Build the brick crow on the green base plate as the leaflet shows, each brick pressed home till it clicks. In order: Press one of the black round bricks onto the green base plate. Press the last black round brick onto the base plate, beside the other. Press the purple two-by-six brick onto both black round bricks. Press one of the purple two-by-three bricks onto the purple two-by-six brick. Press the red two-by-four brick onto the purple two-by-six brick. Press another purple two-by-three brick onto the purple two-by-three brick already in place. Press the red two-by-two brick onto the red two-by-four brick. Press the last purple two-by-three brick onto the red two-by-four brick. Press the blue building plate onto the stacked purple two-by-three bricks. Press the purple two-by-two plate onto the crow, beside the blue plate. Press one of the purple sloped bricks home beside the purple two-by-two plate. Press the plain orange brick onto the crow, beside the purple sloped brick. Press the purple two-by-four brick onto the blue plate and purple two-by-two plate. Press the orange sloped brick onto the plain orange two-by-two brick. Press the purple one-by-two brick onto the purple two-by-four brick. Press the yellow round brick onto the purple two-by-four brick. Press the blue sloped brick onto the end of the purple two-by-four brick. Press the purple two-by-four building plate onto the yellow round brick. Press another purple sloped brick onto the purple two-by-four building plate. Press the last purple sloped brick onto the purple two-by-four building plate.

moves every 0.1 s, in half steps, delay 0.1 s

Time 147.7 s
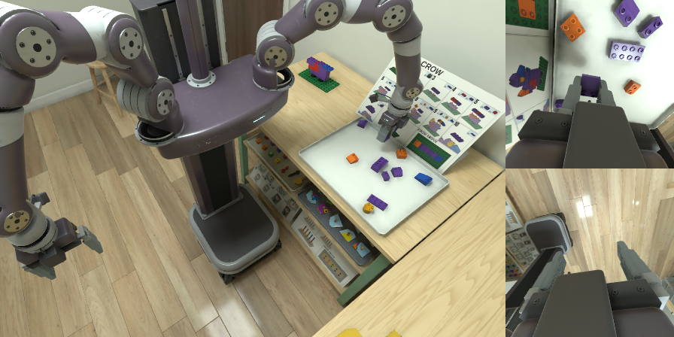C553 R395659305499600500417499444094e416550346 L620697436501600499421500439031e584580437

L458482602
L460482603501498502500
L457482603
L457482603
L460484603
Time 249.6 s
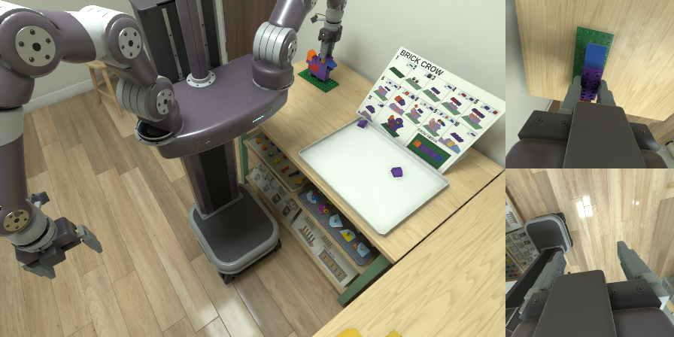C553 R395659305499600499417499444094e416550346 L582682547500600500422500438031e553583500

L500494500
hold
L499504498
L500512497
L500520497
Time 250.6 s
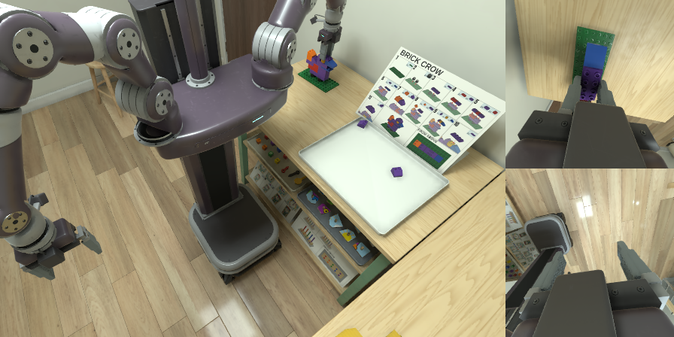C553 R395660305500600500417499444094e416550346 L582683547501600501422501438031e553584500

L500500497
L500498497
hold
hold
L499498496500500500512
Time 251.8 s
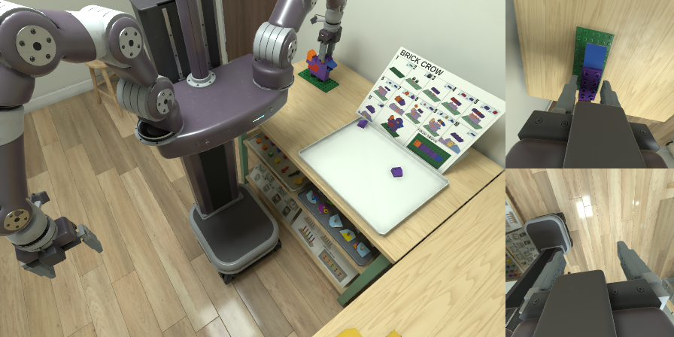C553 R395659305499600499417499444094e416550346 L582683546500600500422500438043e553583500

L516462457500504500500
L524478427500508500500
L533492406498512501500
L536500398498512501500
L537508396498512501500
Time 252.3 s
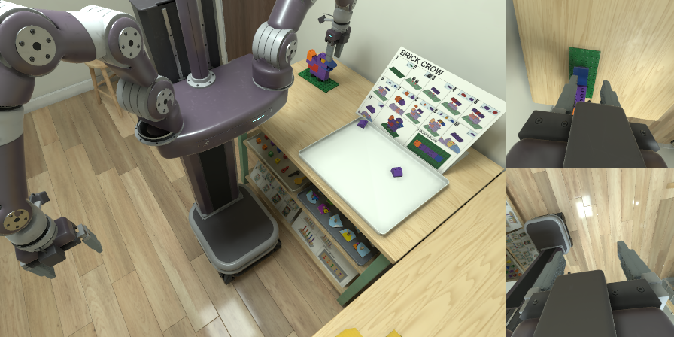C553 R395659305499600499417499444094e416550346 L587677530500600500418500443043e555573492

L536512398500512500500
L535514396500512500500
L535516396499512498500
L536518395497512500500
L537518396498512501500
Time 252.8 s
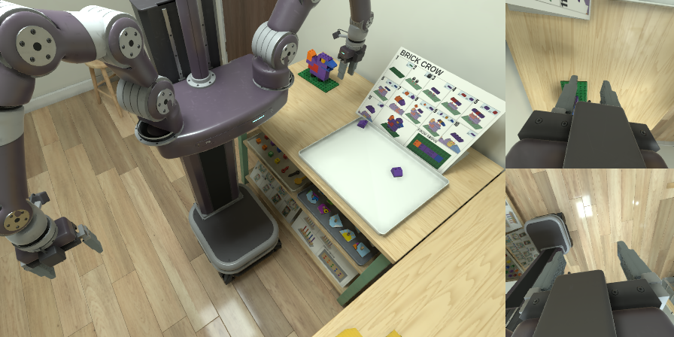C553 R395659305499600499417499444094e416550346 L596680503500600501412501452043e563568478

L536518398500512500500
L536518398499512498500
L536518398497512500500
L536520398497512500500
L536522398499510498500
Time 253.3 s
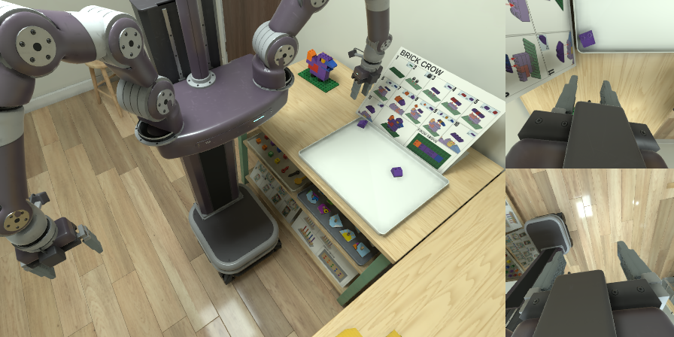C553 R395659305499600499417499444094e416550346 L605685479499600501408500461043e572569464

L536524398499510498500
L534524399499512498500
L536524401499512498500
L537526399497512500500
L537526399497512500500
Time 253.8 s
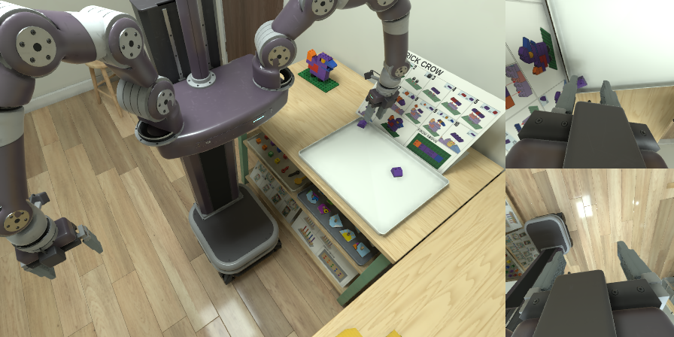C553 R395659305499600500417499444094e416550346 L615692450500600501404500471043e579574447

L537526399499512498500
L534524399499512498500
L534524399499512498500
L536524401499512498500
L536526403499510498500
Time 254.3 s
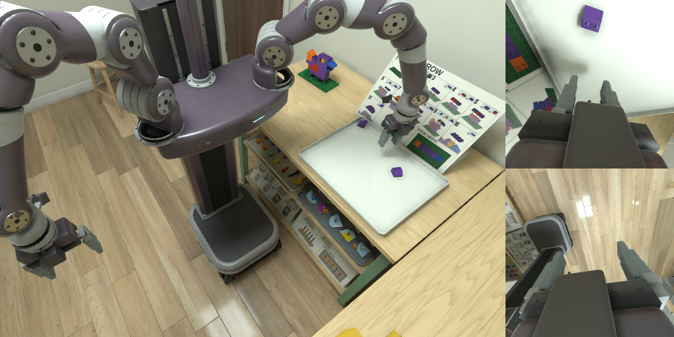C553 R395659305499600500417499444094e416550346 L624699423499600501402500482043e585583430

L534524408497510497500
L527518424496508498500
L518512445497506500500
L511506470499504498500
L505502488
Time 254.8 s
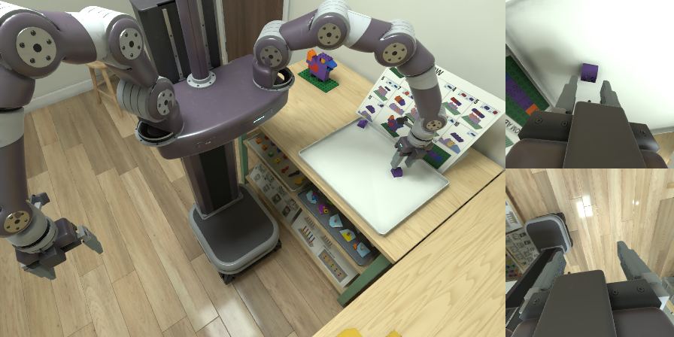C553 R395659305499600500417499444094e416550346 L631704404499600500401499489043e587594417

hold
hold
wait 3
L498500504
hold
L498498504
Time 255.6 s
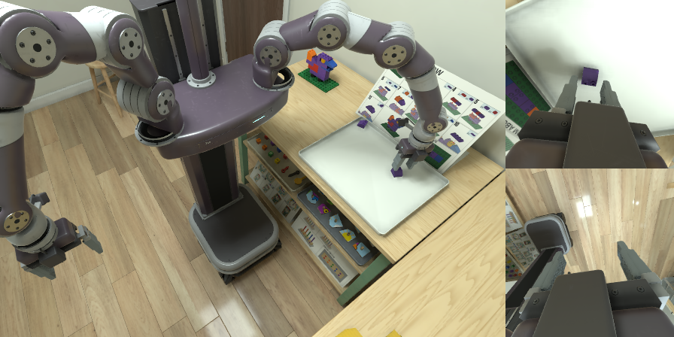C553 R395659305499600500417499444094e416550346 L631704403500600500401500489043e587595416

hold
L498498501
L498500501
L498512501
L498526501500498500500
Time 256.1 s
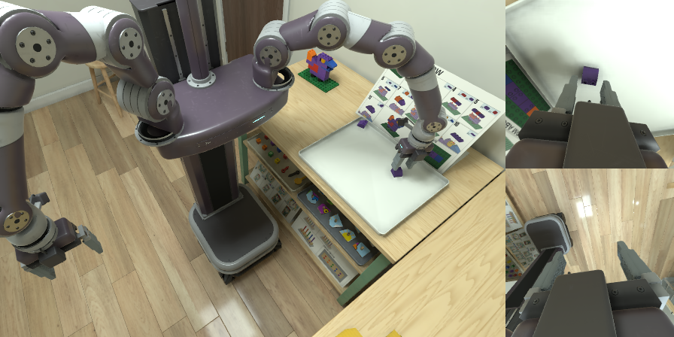C553 R395659305499600500417499444094e416550346 L631704403500600500401500489043e587595417

L498534501
L498534501
L498526501
L498518501
L498510501
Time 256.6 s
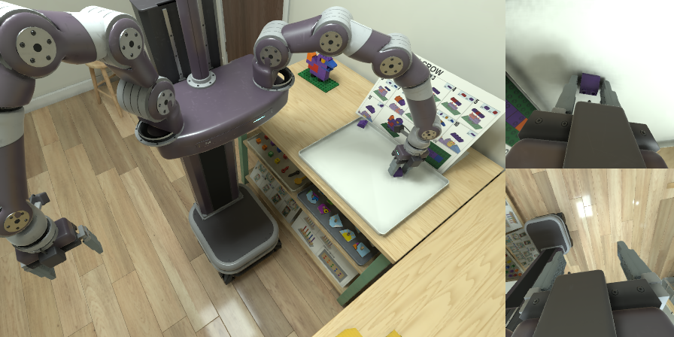C553 R395659305499600500417499444094e416550346 L631713403500600500401500488043e588602416

hold
hold
hold
L498498501500500500460
L498498501500500500460
L498498501500500500465
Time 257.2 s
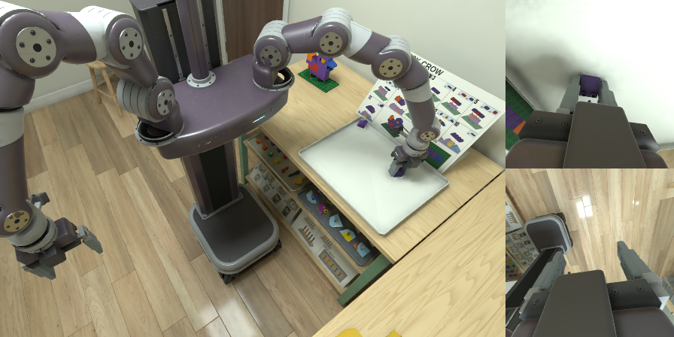C553 R395659305499600500417499444094e416550346 L631714403500600500401500488035e588604416

hold
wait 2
L498476501
L497454505
L489444530500498500500
L479446558500494500500
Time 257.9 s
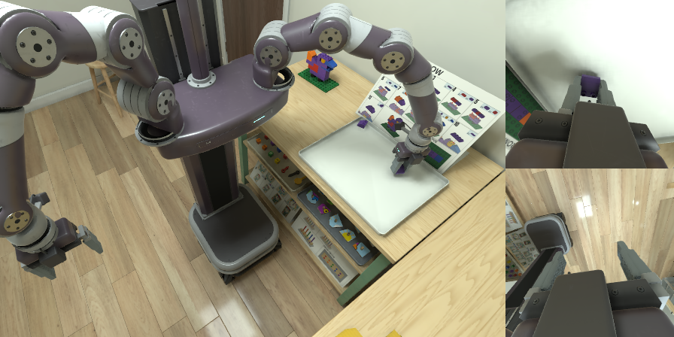C553 R395659305499600500417499444094e416550346 L631708404501600500401501488031e587599417

L471454583498490501500
L466464595500488503500
L464470602501488502500
L464472602501490502500
L464472602501488502500
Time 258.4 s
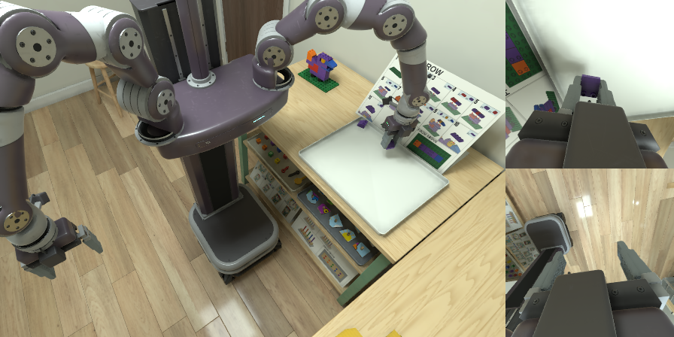C553 R395659305499600500417499444094e416550346 L624698424501600499402501480031e585584430

L464472602501488502500
L463470601501488502500
L464470602501488502500
L464472602501488502500
L464472602501488502500
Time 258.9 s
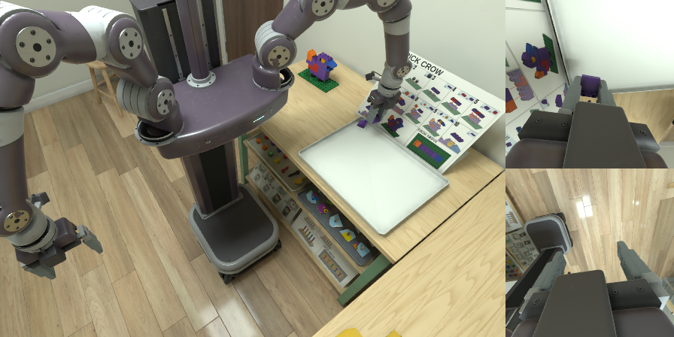C553 R395659305499600500417499444094e416550346 L614690453500600499405500469031e580574447

L464472602503488500500
L464474602503490500500
L464476602501490502500
L464478602501488502500
L464480605501488502500
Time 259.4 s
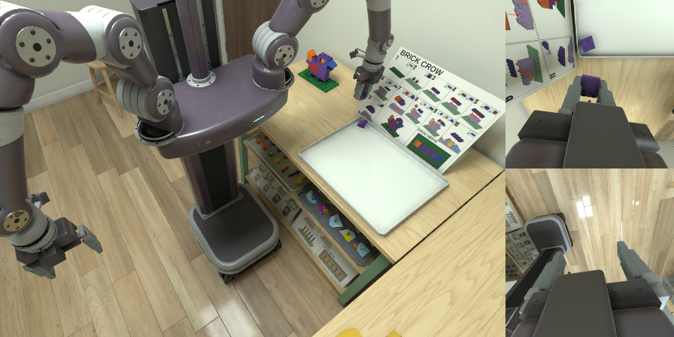C553 R395659305499600500417499444094e416550346 L606684477500600499408500461031e572568463

L464480605501488502500
L465480604501488502500
L464480602503488500500
L463480604503488500500
L463482604501488502500
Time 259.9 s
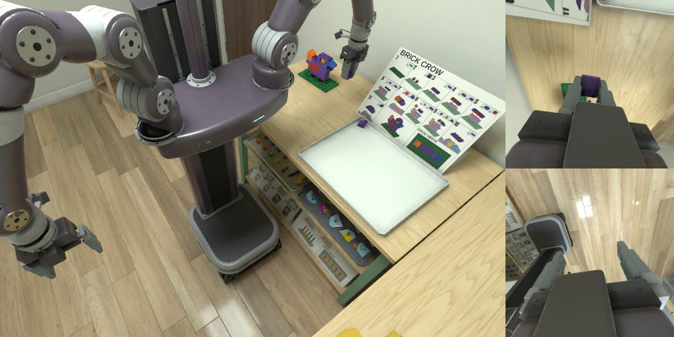C553 R395659305499600499417499444094e416550346 L596679507500600500413500450031e564567478

L465482604500488500500
L465488604502488499500
L466496601503488500500
L466502595501490502500
L472506577501492502500
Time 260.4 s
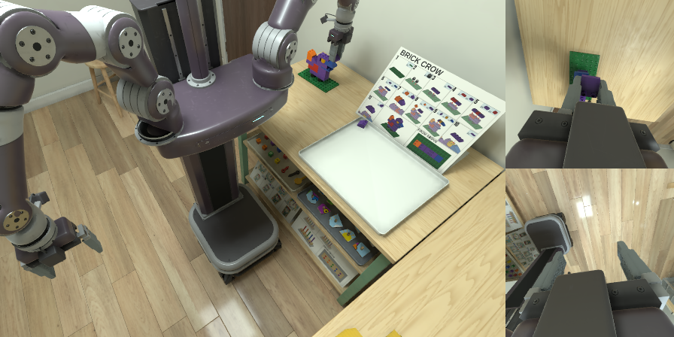C553 R395659305499600499417499444094e416550346 L587676534500600499419500441031e556572491

L480508557503494500500
L491506529503496500500
L497504508
hold
hold
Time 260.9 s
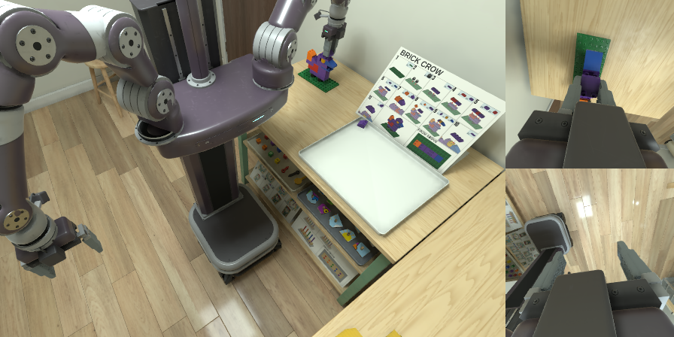C553 R395659305499600499417499444094e416550346 L584678544500600500422500438031e554579498

hold
hold
hold
L500498497
L502498496
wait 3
L499506498
L500512497
